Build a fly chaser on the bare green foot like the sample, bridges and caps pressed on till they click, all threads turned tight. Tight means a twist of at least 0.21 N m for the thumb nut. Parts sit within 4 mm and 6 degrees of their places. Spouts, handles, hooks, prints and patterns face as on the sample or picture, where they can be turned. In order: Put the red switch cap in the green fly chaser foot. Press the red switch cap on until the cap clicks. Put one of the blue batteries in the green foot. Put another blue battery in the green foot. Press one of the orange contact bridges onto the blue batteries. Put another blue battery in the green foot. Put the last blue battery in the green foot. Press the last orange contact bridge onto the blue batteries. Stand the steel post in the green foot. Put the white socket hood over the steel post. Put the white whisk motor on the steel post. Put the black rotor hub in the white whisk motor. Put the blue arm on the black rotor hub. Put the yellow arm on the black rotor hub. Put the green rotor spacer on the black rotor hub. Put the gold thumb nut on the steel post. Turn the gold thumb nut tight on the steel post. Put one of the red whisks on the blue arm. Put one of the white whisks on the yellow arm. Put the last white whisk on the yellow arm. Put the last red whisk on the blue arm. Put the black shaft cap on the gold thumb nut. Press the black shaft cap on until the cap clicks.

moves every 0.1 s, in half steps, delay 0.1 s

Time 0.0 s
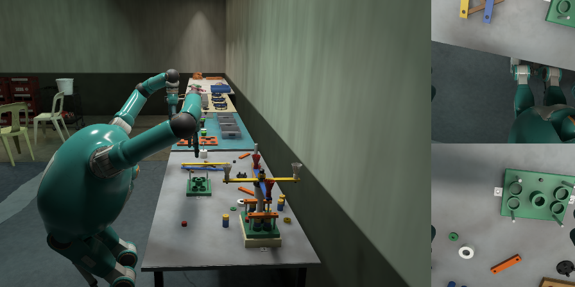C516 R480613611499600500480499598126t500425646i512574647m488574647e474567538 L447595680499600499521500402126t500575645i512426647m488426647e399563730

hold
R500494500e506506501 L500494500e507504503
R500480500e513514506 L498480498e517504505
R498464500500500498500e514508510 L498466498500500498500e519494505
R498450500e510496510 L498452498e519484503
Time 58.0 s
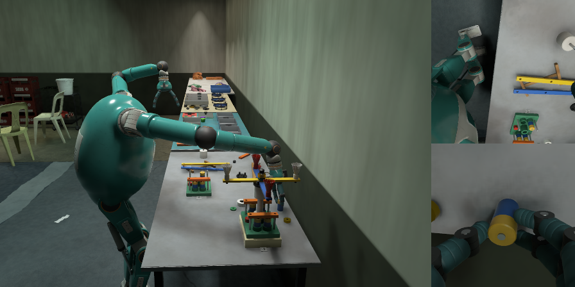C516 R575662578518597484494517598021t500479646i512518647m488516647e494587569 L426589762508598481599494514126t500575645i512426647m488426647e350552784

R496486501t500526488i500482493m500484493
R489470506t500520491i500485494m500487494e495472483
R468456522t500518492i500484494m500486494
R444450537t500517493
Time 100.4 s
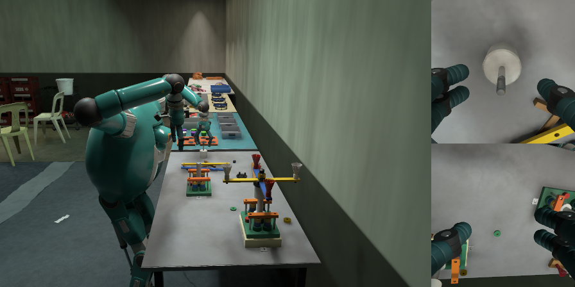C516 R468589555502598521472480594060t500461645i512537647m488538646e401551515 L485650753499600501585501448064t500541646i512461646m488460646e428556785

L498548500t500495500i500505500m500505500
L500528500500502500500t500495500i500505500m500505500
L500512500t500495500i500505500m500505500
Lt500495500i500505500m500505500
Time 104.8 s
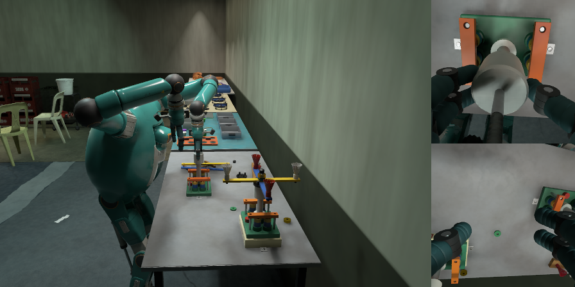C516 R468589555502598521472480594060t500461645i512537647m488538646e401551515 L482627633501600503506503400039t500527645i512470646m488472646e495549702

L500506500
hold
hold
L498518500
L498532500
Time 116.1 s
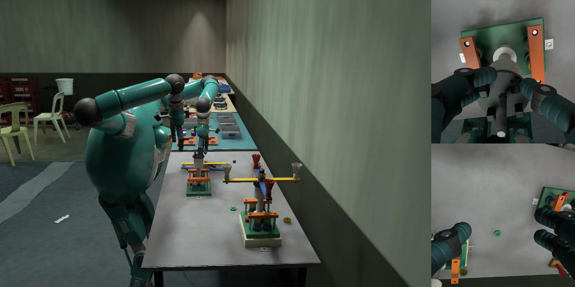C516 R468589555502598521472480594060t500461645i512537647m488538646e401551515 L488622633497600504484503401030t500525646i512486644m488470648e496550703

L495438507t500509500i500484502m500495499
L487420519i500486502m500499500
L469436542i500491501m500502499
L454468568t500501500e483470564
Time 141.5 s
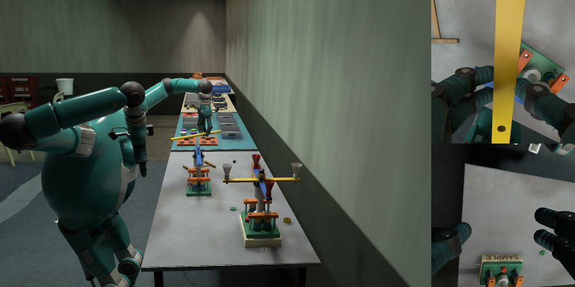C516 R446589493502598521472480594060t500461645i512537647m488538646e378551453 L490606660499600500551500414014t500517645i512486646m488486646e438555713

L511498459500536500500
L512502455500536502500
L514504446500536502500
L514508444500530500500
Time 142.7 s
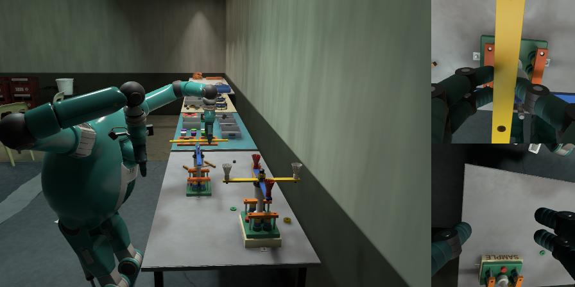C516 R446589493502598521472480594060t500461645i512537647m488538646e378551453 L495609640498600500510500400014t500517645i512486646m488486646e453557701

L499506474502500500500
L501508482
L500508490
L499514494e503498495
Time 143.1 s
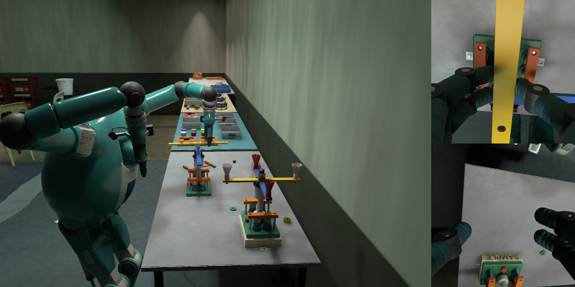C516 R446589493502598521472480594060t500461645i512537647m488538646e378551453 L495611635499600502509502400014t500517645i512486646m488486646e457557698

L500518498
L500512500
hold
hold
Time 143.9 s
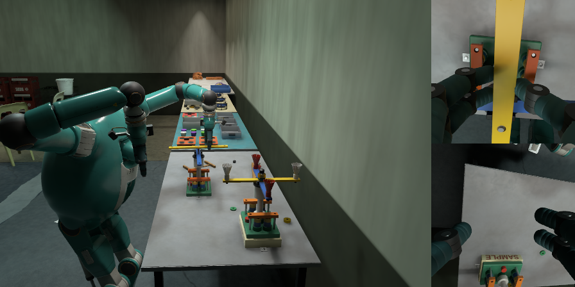C516 R446589493502598521472480594060t500461645i512537647m488538646e378551453 L495616634498600502510502400014t500517645i512486646m488486646e457558697

L500532502
L500524500
L500516500
L500508500
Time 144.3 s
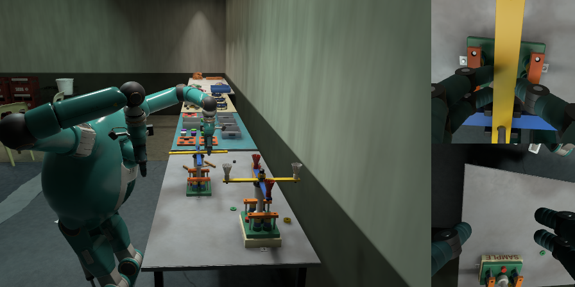C516 R446589493502598521472480594060t500461645i512537647m488538646e378551453 L495622635499600502510502400014t500517645i512486646m488486646e458561698

hold
hold
Lt500486495i500512496m500513495
Lt500499502i500495503m500496503
Lt500528507i500472506m500473506
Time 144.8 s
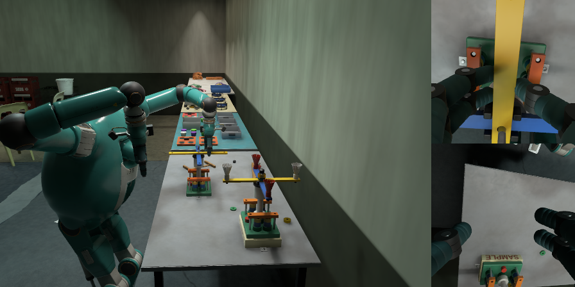C516 R446589493502598521472480594060t500461645i512537647m488538646e378551453 L495623635498600502510502400015t500518645i512486647m488486647e458561698

Lt500545504i500455504m500455504
Lt500550499i500456500m500449498
Lt500536494
Li500478494m500479494
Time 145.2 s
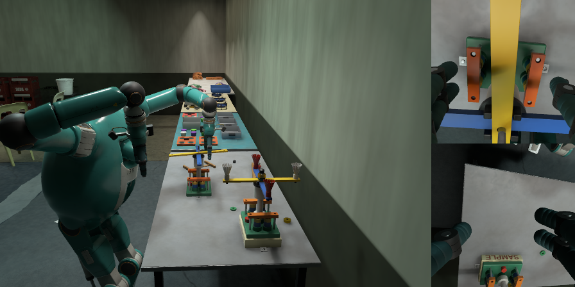C516 R446589493502598521472480594060t500461645i512537647m488538646e378551453 L495623635498600502510502400103t500562650i512443652m488441651e458561698

Lm500490497
hold
Lt500502499
hold
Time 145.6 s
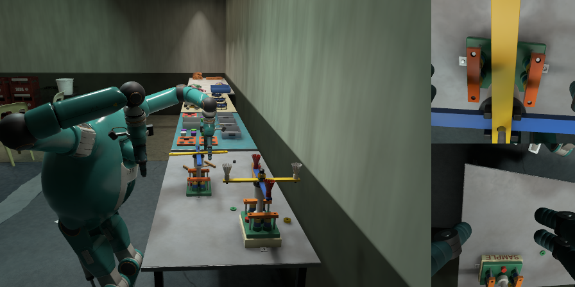C516 R446589493502598521472480594060t500461645i512537647m488538646e378551453 L495623635498600502510502400126t500574646i512427647m488426647e458561698

Lt500501500
hold
hold
hold
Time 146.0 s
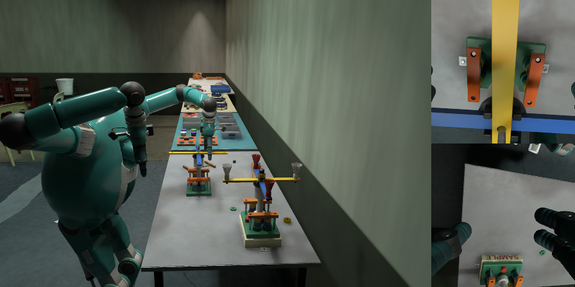C516 R446589493502598521472480594060t500461645i512537647m488538646e378551453 L495623635498600502510502400126t500575645i512426647m488426647e458561698

hold
L500486500t500491500i500509500m500509500
L503468495t500488500i500512500m500512500
L514454475502498498500t500489500i500512500
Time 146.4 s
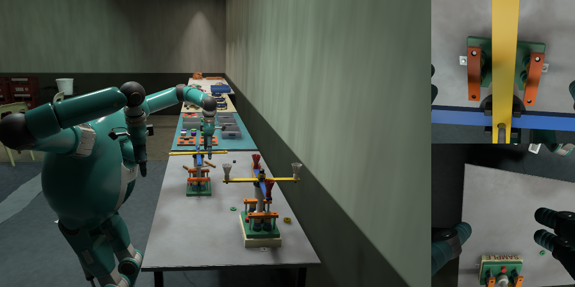C516 R446589493502598521472480594060t500461645i512537647m488538646e378551453 L495621635498600502510502400123t500571646i512431647m488431647e458561698

L525454451t500491499i500511499m500510499
L537480428t500493500i500511500m500510500
L544510417498498500500t500494500i500512500m500511500e551504423
L543532415t500494500i500512500m500511500
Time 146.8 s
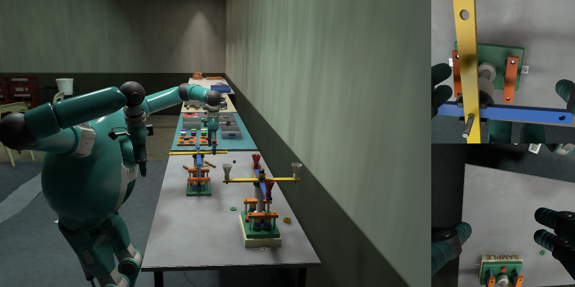C516 R446589493502598521472480594060t500461645i512537647m488538646e378551453 L501614622499600502510502401097t500559646i512446647m488444647e464559689

L544538417t500493500i500512496m500511499
L542542419t500493500i500512491m500511495
L542548421500498498500t500492500i500513485m500512490
L541554423t500492498i500511487m500513485
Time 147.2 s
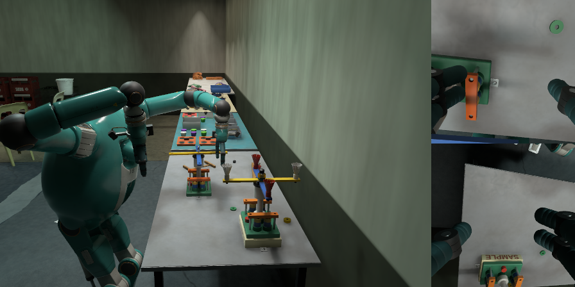C516 R446589493502598521472480594060t500461645i512537647m488538646e378551453 L511623604499600502511502401075t500551646i512461641m488458644e474563670

L537558426498498498500t500491494i500509492m500511488
L534566433t500491491i500503497m500508493
L532574441t500490488i500503500m500503498
L525584451500498498500t500488488i500502500m500503499
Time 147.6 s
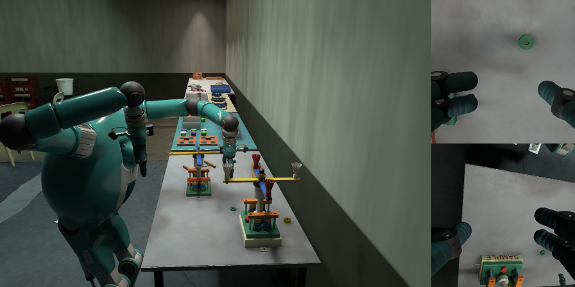C516 R446589493502598521472480594060t500461645i512537647m488538646e378551453 L519636589499600501513501401052t500540639i512471631m488471631e478571652

L521588459t500490492
L515592471t500496501i500503499m500504499
L509588482498500498500t500506505i500501500m500501500
L505568493t500501499
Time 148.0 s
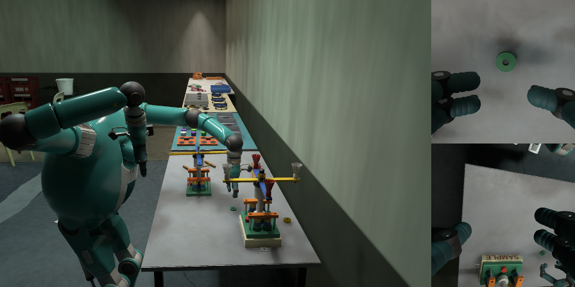C516 R446589493502598521472480594060t500461645i512537647m488538646e378551453 L523656581499600501514501401039t500530632i512474630m488474630e478583639

L502542498t500499496i500499500
L500520500t500496496
hold
L500500500t500498500
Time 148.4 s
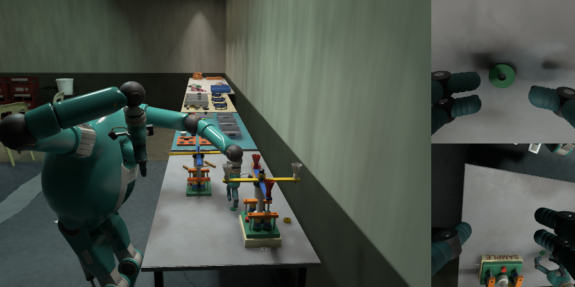C516 R446589493502598521472480594060t500461645i512537647m488538646e378551453 L523664580499600500514500401039t500530630i512473630m488474630e477589636

hold
L500502500
L500516500
L502532500
L502534500
L500528500
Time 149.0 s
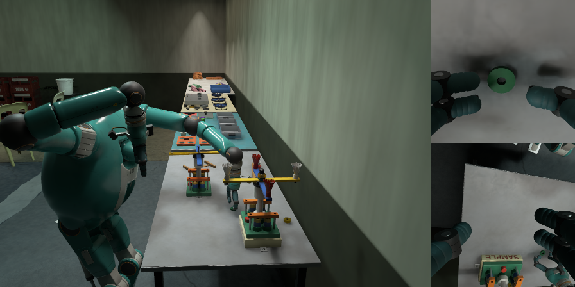C516 R446589493502598521472480594060t500461645i512537647m488538646e378551453 L523668580499600500514500401038t500529630i512473630m488474630e477591635

L500516500
hold
hold
Lt500496500i500504500m500504500
Lt500495500i500505500m500505500
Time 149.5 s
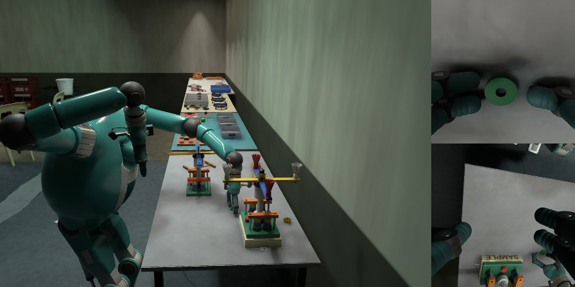C516 R446589493502598521472480594060t500461645i512537647m488538646e378551453 L524671580500600500514500401038t500529630i512473630m488474630e476594634

hold
Lt500497499i500505500m500505500
Lt500497499i500505500m500505500
Lt500497500i500505500m500505500
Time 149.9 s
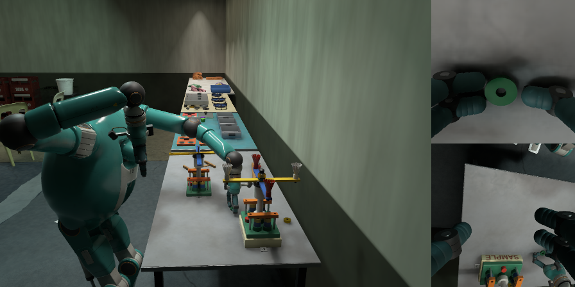C516 R446589493502598521472480594060t500461645i512537647m488538646e378551453 L523671580500600500514500401029t500524630i512478630m488479630e476594634

Lt500497500i500505500m500505500
Lt500497500i500505500m500505500
Lt500496500i500505500m500505500
Lt500501500i500501500m500501500
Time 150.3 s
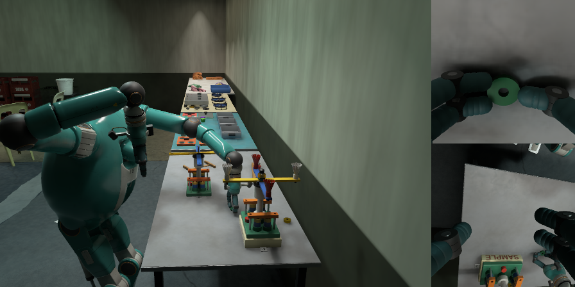C516 R446589493502598521472480594060t500461645i512537647m488538646e378551453 L523671580500600500514500401020t500521630i512483630m488484631e476594634

Lt500498499i500501499m500501499
Lt500496497i500503498m500503498
Lt500495497
hold
Lt500494498i500505498m500505498
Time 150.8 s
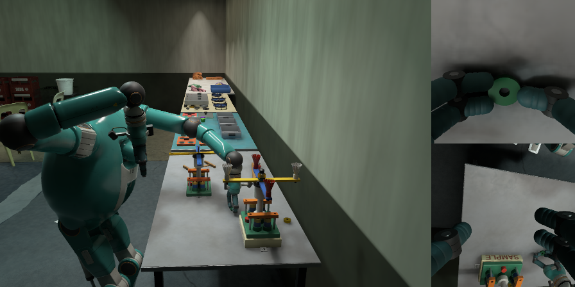C516 R446589493502598521472480594060t500461645i512537647m488538646e378551453 L524671580500600500514500401019t500520629i512484631m488485631e476594634

hold
hold
hold
L500492500
L500482500
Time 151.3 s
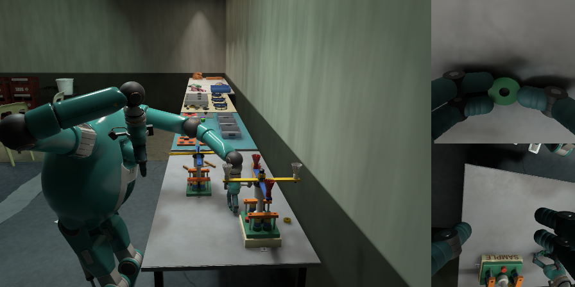C516 R446589493502598521472480594060t500461645i512537647m488538646e378551453 L523671580499600500514500401019t500520629i512484631m488485631e476593634

L500470500
L498458502
L494434509
L487414517
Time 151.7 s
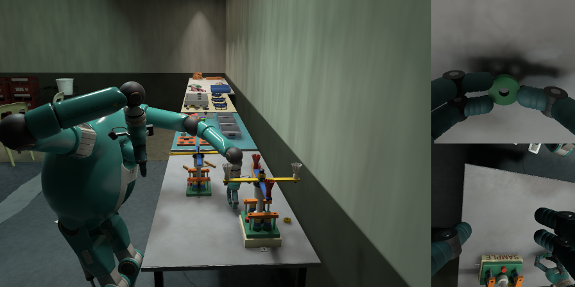C516 R446589493502598521472480594060t500461645i512537647m488538646e378551453 L523665580500600500514500401019t500520629i512484631m488485631e477590636

L479404528500502500500
L471406540
L462412550500502502500
L457420555500504502500
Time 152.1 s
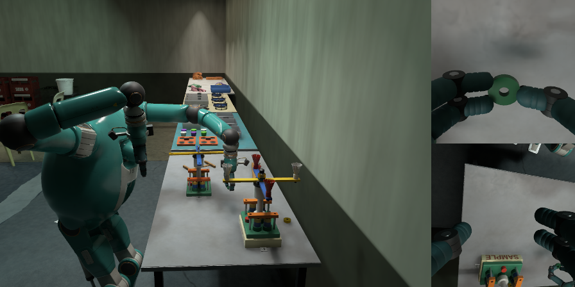C516 R446589493502598521472480594060t500461645i512537647m488538646e378551453 L519645586500600500513500401019t500520629i512484631m488485631e479578649

L452428562e482448579
L449432566500502502500
L448434569500502502500
L446440569500504502500
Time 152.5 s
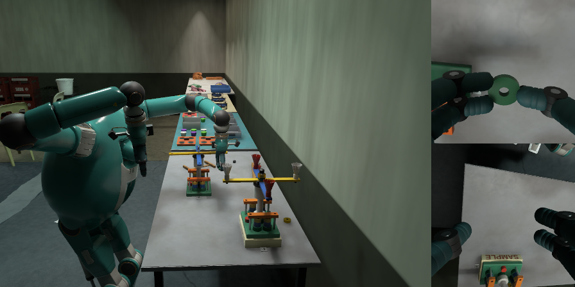C516 R446588493502598521472480594060t500461645i512537647m488538646e378551453 L509628600501600500511500401019t500520629i512484631m488485631e475566666

L448438571
L448438569500502502500
L446442571500502502500
L444448573500504502500
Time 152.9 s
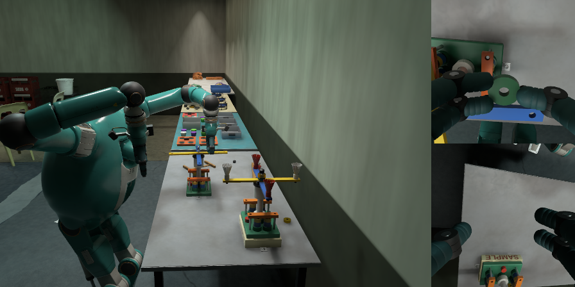C516 R446589493502598521472480594060t500461645i512537647m488538646e378551453 L497615615500600500509500400019t500520629i512484631m488485631e467559683

L443464576
L446486571500502502500
L464512547t500495499i500506497m500506497
L483528519
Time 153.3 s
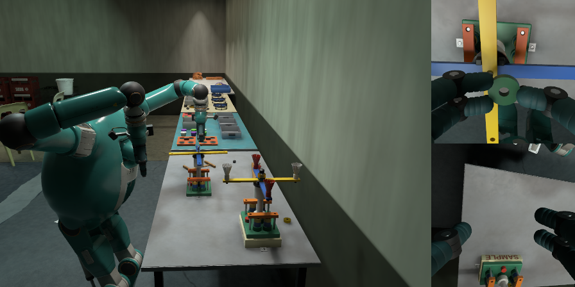C516 R446589493502598521472480594060t500461645i512537647m488538646e378551453 L484607631500600500507500400019t500520629i512484631m488485631e454555699

L497520505
L500508500
hold
L500500500
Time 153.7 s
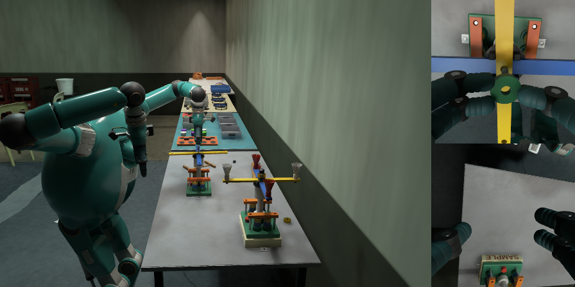C516 R446589493502598521472480594060t500461645i512537647m488538646e378551453 L482611634500600500506500400018t500521631i512485630m488486630e452556702

hold
hold
L500502502489500498500
L500504502481500497500
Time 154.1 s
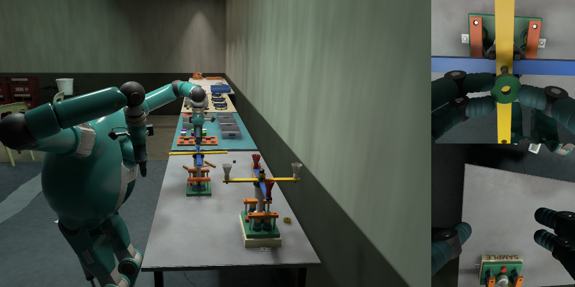C516 R446589493502598521472480594060t500461645i512537647m488538646e378551453 L482611634500600499506499400018t500521631i512485630m488486630e452556702

L499506504483500497500
L500508502489500498500t500493496i500504498m500504498
L500514500
L500518498e498500502
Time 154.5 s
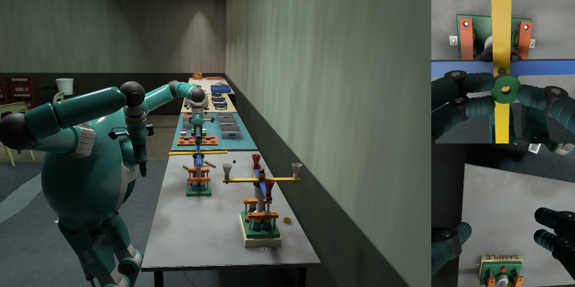C516 R446589493502598521472480594060t500461645i512537647m488538646e378551453 L482613634501599488506488401018t500521631i512485630m488486630e447557707

L500512500
L500504500
hold
hold
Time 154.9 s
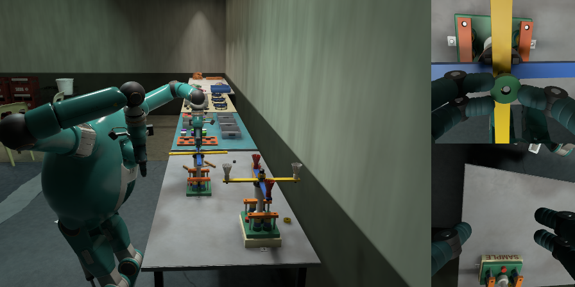C516 R446589493502598521472480594060t500461645i512537647m488538646e378551453 L482615634501599488506488401018t500521631i512485630m488486630e447557707

L500522500498500500500
L500542500
L500536500
L500520500500500498500
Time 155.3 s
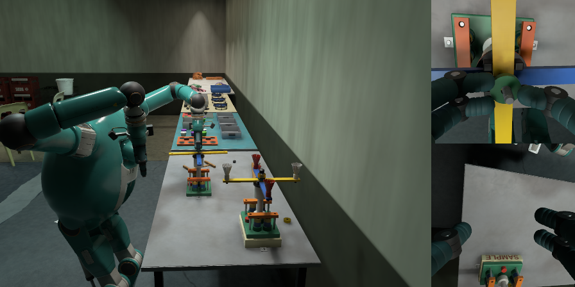C516 R446589493502598521472480594060t500461645i512537647m488538646e378551453 L482621634501599488507488401018t500521631i512485630m488486630e447559707

hold
L500502500
L500502500
hold
Lt500495497i500503499m500503499
Lt500498499i500501500m500501500
Lt500501500i500499500m500499500
Lt500502500i500498500m500498500
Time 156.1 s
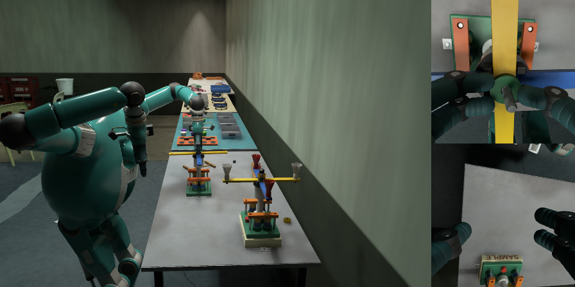C516 R446589493502598521472480594060t500461645i512537647m488538646e378551453 L482622634502599487506487401018t500521631i512485630m488486630e447560708

L500500500t500504500i500496500m500496500
L500488500t500505500i500495500m500495500
L501474504t500511499i500487500m500487500
L504456522t500511501i500485502m500485502
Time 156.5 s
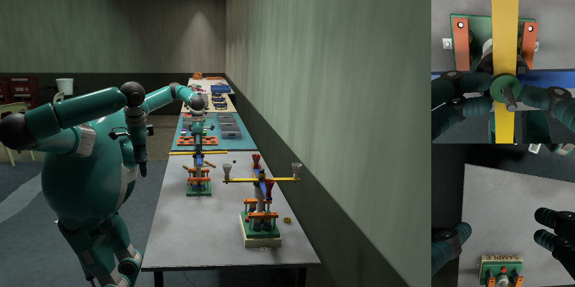C516 R446589493502598521472480594060t500461645i512537647m488538646e378551453 L482622634502599487506487401025t500524631i512482630m488483630e447560708

L506444542t500508501
L507446562
L508456574t500501500m500497500
L508468578i500499500
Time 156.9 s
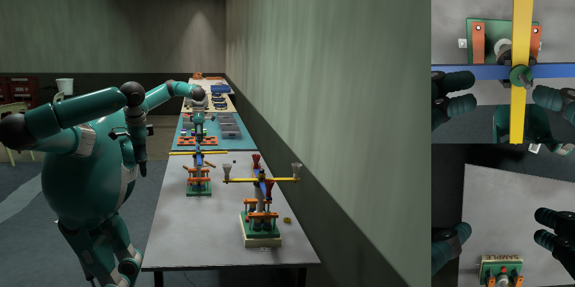C516 R446589493502598521472480594060t500461645i512537647m488538646e378551453 L483611642502599487506487401049t500534631i512468632m488469632e441557712

L508478574
L506494552
L504510530
hold
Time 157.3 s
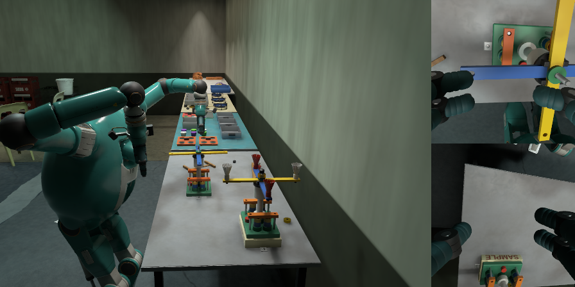C516 R446589493502598521472480594060t500461645i512537647m488538646e378551453 L485606657502599486506486401050t500534631i512467632m488467632e431555717

L500504502502500500500
hold
hold
B500500499
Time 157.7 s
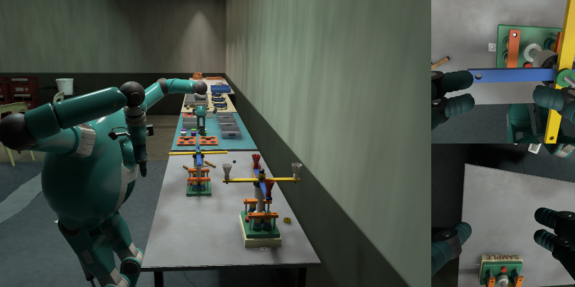C516 R446589493502598521472480594060t500461645i512537647m488538646e378551453 L485607658502599487506487401050t500534631i512467632m488467632e430555717

B502500493
B506498482
B509496468
B513494455
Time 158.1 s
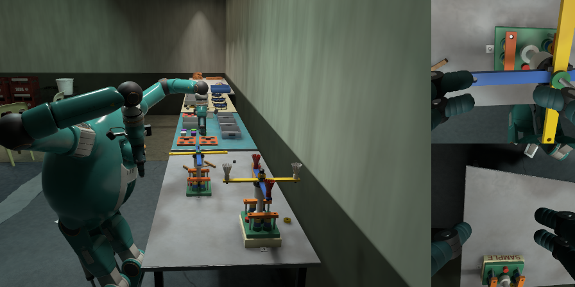C516 R444588492503598521475480595060t500461645i512537647m488538646e376551453 L487607656502599487504487401050t500534631i512467632m488467632e434555715

B516492444
B518491437
B520491431
B521490427
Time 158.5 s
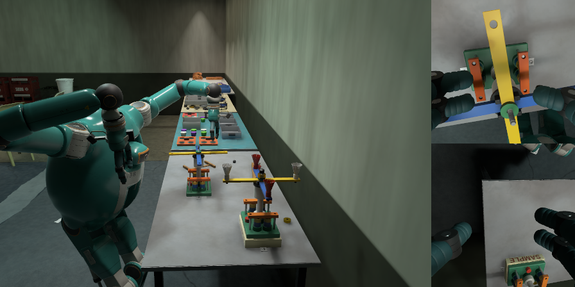C516 R434589478506598520490480598060t500461645i512537647m488538646e360551451 L503607633500599487488487402050t500534631i512467632m488467632e460555701

B521490425
B520490427
B519490431
B517491438
